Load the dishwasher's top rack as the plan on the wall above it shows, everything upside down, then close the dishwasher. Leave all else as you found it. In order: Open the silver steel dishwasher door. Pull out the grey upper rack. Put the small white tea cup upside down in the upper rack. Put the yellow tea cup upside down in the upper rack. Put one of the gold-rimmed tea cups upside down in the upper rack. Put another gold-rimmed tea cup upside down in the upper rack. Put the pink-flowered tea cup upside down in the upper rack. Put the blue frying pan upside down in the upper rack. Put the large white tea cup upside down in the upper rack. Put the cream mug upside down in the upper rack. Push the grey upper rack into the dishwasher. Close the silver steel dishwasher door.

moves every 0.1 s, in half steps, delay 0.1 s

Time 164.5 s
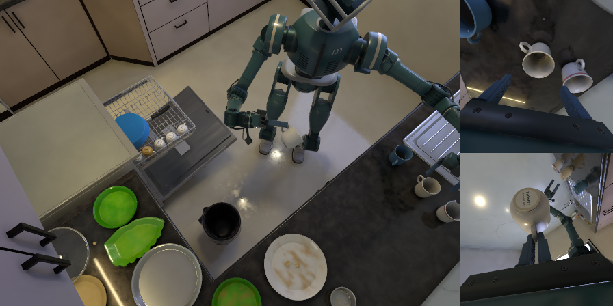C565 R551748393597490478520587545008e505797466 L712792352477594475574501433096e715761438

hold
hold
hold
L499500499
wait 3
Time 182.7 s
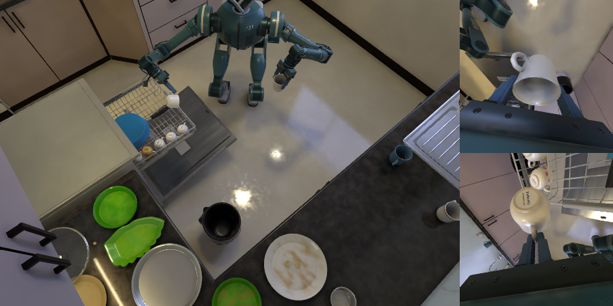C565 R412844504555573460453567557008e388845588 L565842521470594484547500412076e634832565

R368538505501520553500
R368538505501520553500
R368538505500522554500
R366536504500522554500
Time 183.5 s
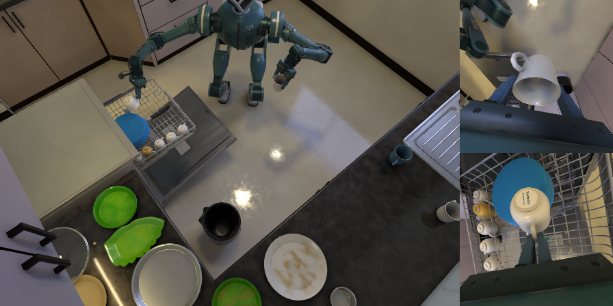C565 R358859506481588457437522575008e382839598 L565842521470594484547500412076e634832565

R377532502499518546500
R391532497500512534500
R408536490501508523500
R425542485499504512500
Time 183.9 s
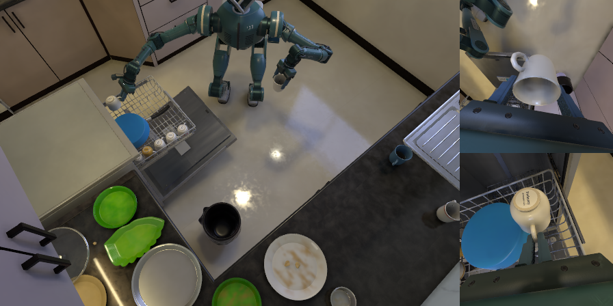C565 R332866508449577462443503582008e383840598 L565842521470594484547500412076e634832565

R437546484
R456550485
R473554486
R491558489
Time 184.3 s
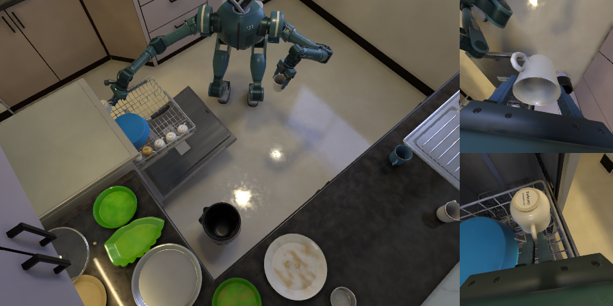C565 R318875506444575463444499583008e386842590 L565842521470594484547500412076e634832565

R500556493
R502546497
R502536497
R501522498
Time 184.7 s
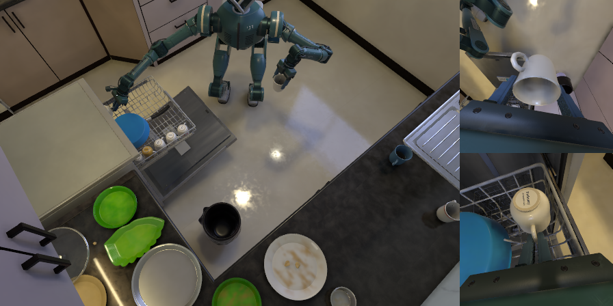C565 R316887504444574463444500583008e389845587 L565842521470594484547500412076e634832565

R501512498499500502515
hold
hold
hold
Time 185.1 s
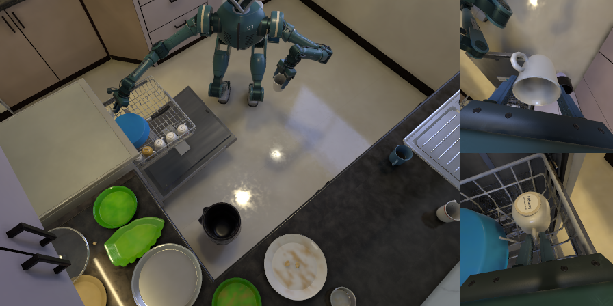C565 R317890504444574463444500583023e389846587 L565842521470594484547500412076e633832565

hold
hold
R503490502 L485496497501500508500
R507478508 L466492492506500519500
R515458513 L439488485511500533500
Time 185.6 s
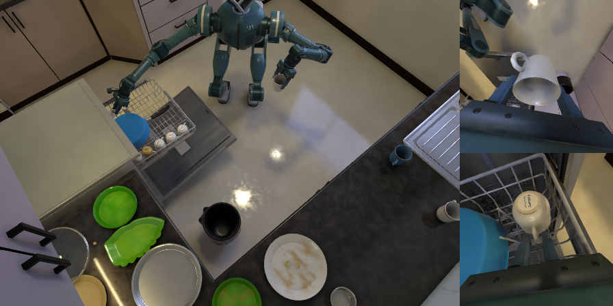C565 R317888504444574462444500583023e388846589 L563842520466593485547503412076e633834564

R523442516 L415482480514500542500
R535430516501500498500 L402476478518498550500
R549424514501500496500 L400470477523496554500
R573428509500498490500 L406466476524496555500
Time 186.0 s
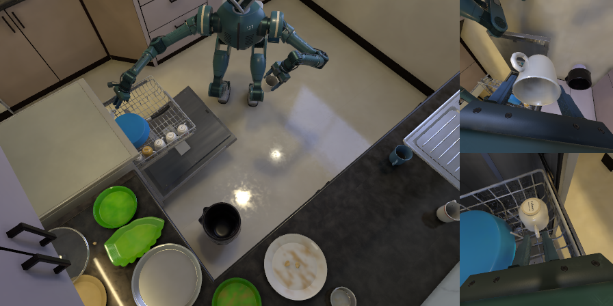C565 R322878507444574463444500583023e385844595 L547839517442581493543524413076e627838558

R591440504501496481540 L412462478526496553500
R609458500500490466540 L418458477528494553500
R623472498500488453540 L424456475531492552500
R630480498501486444540 L432456471532492551500
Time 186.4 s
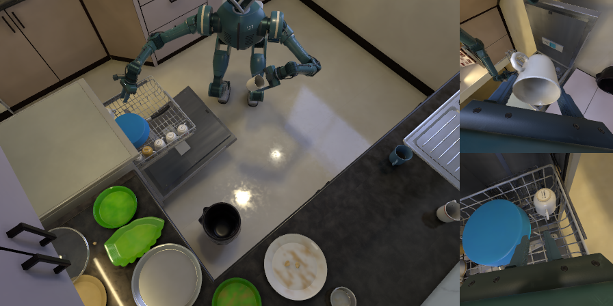C565 R340865508456581461442508581034e382840600 L528831512416553505530555422076e618847552

R634482496501484441540 L441456469532492548500
R634482496499484440540 L451460472529492541500
R637482496499484440537 L464468478525494533500
R636480497502484440500 L478480486516496522500
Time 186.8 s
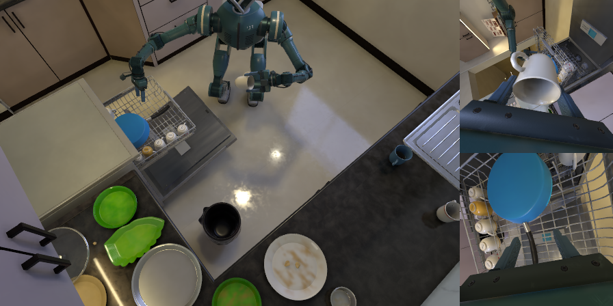C565 R367861507495590458442532575070e383841598 L516822506402520508511579439076e607856549

R636478497500482438500 L489490492507498510500
R633476498499484440500
R634476499500484438500 L500498500502500501500
R634474499502484440500
